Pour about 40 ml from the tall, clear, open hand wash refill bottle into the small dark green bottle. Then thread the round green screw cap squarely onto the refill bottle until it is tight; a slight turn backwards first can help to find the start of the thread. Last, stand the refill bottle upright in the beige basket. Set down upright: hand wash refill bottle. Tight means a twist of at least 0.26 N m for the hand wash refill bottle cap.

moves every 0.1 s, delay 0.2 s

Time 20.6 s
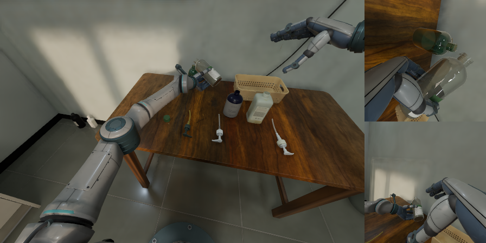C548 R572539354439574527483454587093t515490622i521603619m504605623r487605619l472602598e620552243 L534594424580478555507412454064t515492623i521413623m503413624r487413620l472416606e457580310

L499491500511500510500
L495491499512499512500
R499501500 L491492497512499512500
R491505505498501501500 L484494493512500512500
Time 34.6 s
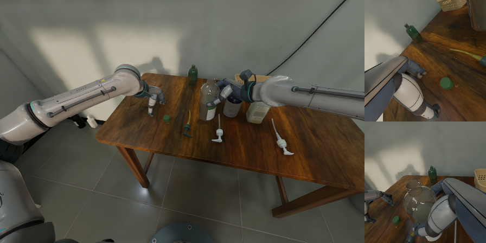C548 R527582356423564509511500599064t513508623i521588623m504585623r487583620l472583606e603529255 L473604367500600500460500408076t515498622i521407622m504407623r487406620l472407603e397562287

Rt506548483i499477500
hold
hold
hold
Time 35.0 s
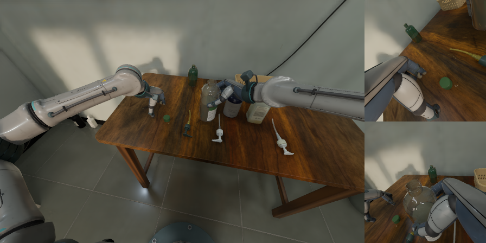C548 R527582355423564508511500599064t514508623i521588623m504585623r487583620l472583606e603529255 L473604367500600500460500408076t515498622i521407622m504407623r487406620l472407603e397562287

L500500500
hold
hold
hold
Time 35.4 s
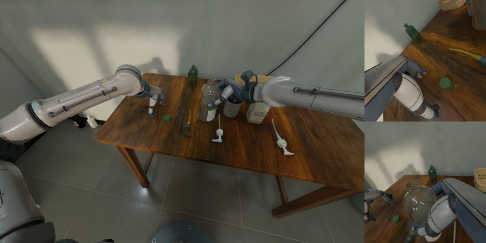C548 R527582356423564508511500599064t515508623i521588623m504585623r487582620l472583606e603529255 L473604367500600500460500408076t515498622i521407622m504407623r487406620l472407603e397562287

hold
L506504500t500490500i500511501m500511500r500510500l501509503
L513509500t500488500i500512501m500512500r500512500l501510503
L519516499i500513501m500512500r500511500l501511503
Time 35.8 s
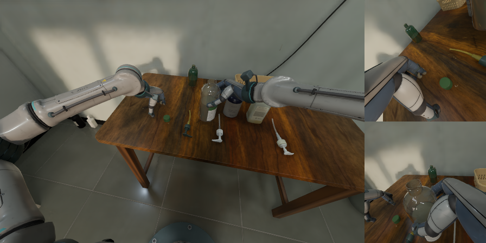C548 R527582356423564508511500599064t515508623i521588623m504585623r487582620l472583606e603529255 L473604367500600500460500408075t515497622i521407622m504407623r487407620l472408603e397562287

L522521499t500494500i500512500m500512500r500511500l500510502
L515522500t500496500i500509500m500512500r500512500l500508502
L507522500t500495500i500508500m500512500r500512500l500509501e503510505
L502517499t500493500i500507500m500506500r500506500l500509500
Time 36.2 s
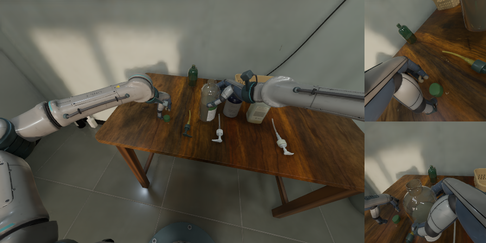C548 R527582356424564508511500599064t515508623i521588623m504585623r487582620l472583606e603529255 L481612367500600500460500409045t515485622i521425623m504424623r487423620l473422607e401562291

L500512499t500492500i500507500m500505500r500506500l500506500
L500506500t500491500l500504500
L500502500t500496499i500505499m500503499
Lt501481494i499514497m500507498r500507500l500507500
